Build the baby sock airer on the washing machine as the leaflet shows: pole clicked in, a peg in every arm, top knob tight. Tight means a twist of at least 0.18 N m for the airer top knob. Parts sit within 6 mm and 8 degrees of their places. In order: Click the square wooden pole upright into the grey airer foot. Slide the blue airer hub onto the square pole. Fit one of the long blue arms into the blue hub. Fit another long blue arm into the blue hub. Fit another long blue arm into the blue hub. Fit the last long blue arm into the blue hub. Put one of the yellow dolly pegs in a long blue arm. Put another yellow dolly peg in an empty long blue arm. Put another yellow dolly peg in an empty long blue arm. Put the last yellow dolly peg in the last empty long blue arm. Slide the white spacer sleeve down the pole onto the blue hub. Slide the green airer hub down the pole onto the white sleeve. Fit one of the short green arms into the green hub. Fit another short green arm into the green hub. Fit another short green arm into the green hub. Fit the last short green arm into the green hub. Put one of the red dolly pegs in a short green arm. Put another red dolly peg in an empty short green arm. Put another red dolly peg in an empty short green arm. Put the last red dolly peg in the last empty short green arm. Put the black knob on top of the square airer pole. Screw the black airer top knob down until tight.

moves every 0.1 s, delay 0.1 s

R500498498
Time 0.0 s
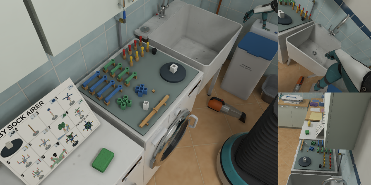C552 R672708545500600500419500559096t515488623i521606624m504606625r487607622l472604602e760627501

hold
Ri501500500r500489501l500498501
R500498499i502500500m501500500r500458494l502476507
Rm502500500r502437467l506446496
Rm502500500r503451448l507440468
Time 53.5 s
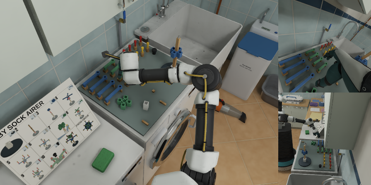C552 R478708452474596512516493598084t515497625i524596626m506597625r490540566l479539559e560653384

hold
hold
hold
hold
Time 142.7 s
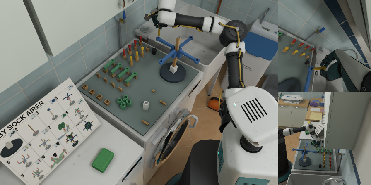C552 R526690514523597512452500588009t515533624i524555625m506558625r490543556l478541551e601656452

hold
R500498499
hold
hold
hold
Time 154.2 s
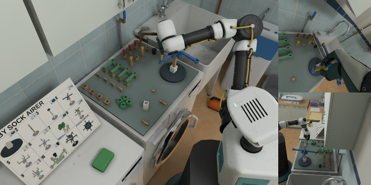C552 R529693468508600499506501600009t515534624i524558625m506558626r490543555l478542551e606641441

R501502499
hold
Rt502510497m499494497
hold
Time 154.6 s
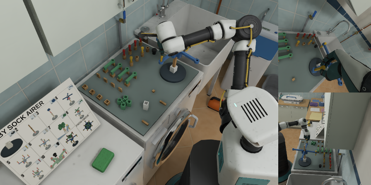C552 R529695468508600499506501600009t515534624i524558625m506558626r490543555l478542551e606643442

hold
hold
R501505498
R501513498
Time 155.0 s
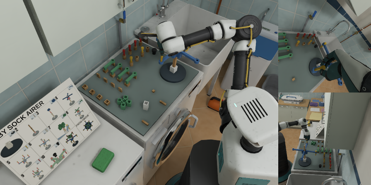C552 R529695468508600499506501600009t516534624i524558625m506557625r490543555l478542551e606642442

R500519498
R500519499
R500517498500500499500
R500514498
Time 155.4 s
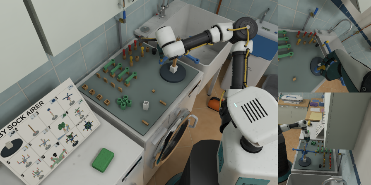C552 R529702468508600498506501600009t516534624i524558625m506557625r490543555l478542551e606649447

R500509499500501500500
R499506500500502500500
R499502500500502500500
Rt500511497
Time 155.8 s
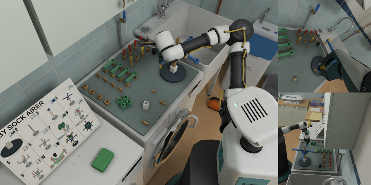C552 R529707468509600498508501600009t516534624i524558625m506557625r490543555l478542551e605653450

R501498499
hold
hold
Rt500505499i499497499m500498499
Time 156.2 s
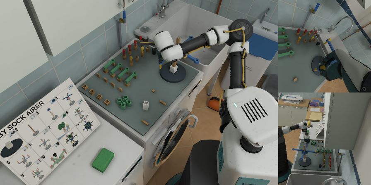C552 R528707468509600498509501600009t516533624i524558625m506557625r490543555l478542551e605653450

R500497499t500501500i500501500m500499500
Rt500498500i500502500m500502500
R500495499t500496500i500504500m500505500
R500486499t500490500i500511500m500513500r500499502l500499501
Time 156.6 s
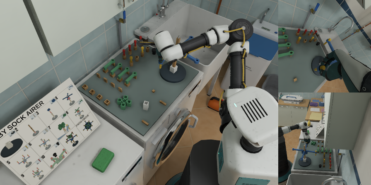C552 R528707468509600498509501600012t516532625i524559625m506558625r490543555l478542551e604653450

R498477502500499499500t500490500i500512500m500513500r501496504l501498505
R490478515499495498500t499494500i500508500m500508500r500499505l500499503
R482487530498491496500m501503500r500499503l501498505
R476501542499490495500r500501504l500500503
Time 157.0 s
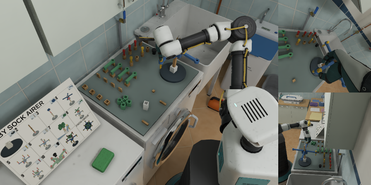C552 R527700471510599498506502600034t516522625i524571625m506571625r490541559l478541554e603646445

R475512548500490495500r500500504l500500502
R477518550500490495500t500501500l500500502
R480521549500491495500r500500502
R482523549502490496500
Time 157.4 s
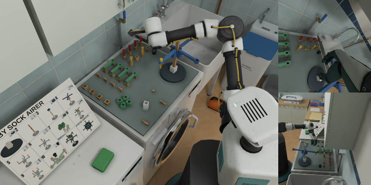C552 R517704489518598497492504600035t515522625i524571625m507572625r490541564l478540557e591646445

R483524548502490497500r500499501l501500501
R485526549503490497500r500499501
R487527548503490497500l501499501
R488529547504489498500
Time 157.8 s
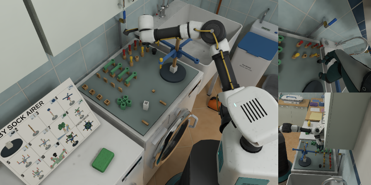C552 R510714509524597501479504598034t515523625i524571625m507572625r490540566l479540559e576651446

R490529543504489498500
R493525532504491498500
R495519521503493498500
R498509509
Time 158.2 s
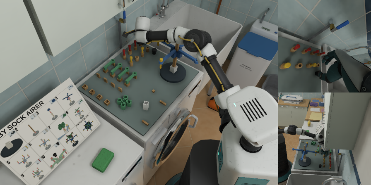C552 R505726527528596508466502594034t515523625i524571625m507572625r490540566l479539560e562662446

hold
hold
hold
hold
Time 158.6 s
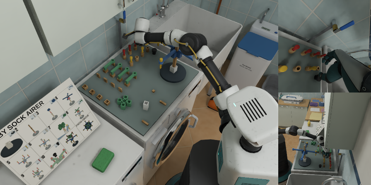C552 R504729530528595511463501593034t515523625i524571625m507572625r490540566l479539560e560665446

hold
R502508498
R502517498
R502523498
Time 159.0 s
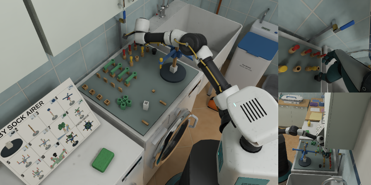C552 R504730530528595511463500593034t515523625i524571625m507572625r490540566l479539560e559665446

R502521499
R502518498
R502514498
R501507497
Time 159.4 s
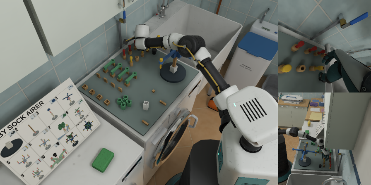C552 R504739530528595511463501593034t515523625i524571625m507572625r490540566l479539560e558669447

hold
R502498498
R502498498
hold
Rt500506500i500495500m500495500
hold
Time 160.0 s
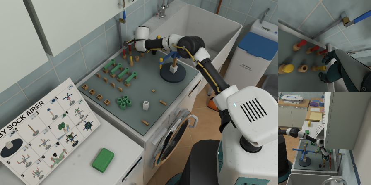C552 R504742530528595511463500593034t515523625i524571625m507572625r490540566l479539560e558670447

Rt500505500i500495500m500495500
Rt500505500i500495500m500495500
Rt500505500i500495500m500495500
Rt500505500i500495500m500495500
